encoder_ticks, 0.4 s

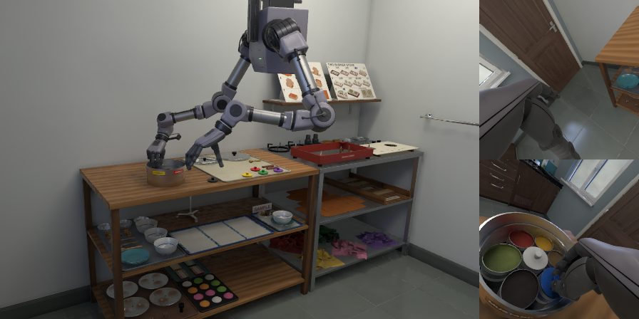R joints 20 11 56 52 -65 -81, 509 -259 65, 3 7 -100, 50 86 8, 5, tips 15 36 124, 21 57 126, 5 55 125, -12 43 56, -28 40 51. L joints -26 25 126 13 -62 16, 354 346 232, 0 0 -100, -100 0 0, 96, tips 15 12 123, 26 -105 124, 5 -106 125, -16 -106 122, -40 -102 103. Torso joints 695. Base. Camera 538 1697 593, -22 -95 -24, -98 22 3
2281,2171,2684,2645,1309,1132,5,15,36,124,21,57,126,5,55,125,-12,43,56,-28,40,51,1756,2328,3483,2190,1344,2232,96,15,12,123,26,-105,124,5,-106,125,-16,-106,122,-40,-102,103,695,0,0,2048

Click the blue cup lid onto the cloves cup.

2279,2167,2644,2656,1335,1098,0,18,61,113,20,42,119,5,43,118,-12,42,56,-27,40,51,1752,2336,3485,2192,1346,2238,96,15,12,123,26,-105,124,5,-106,125,-16,-106,122,-40,-102,103,695,0,0,2048
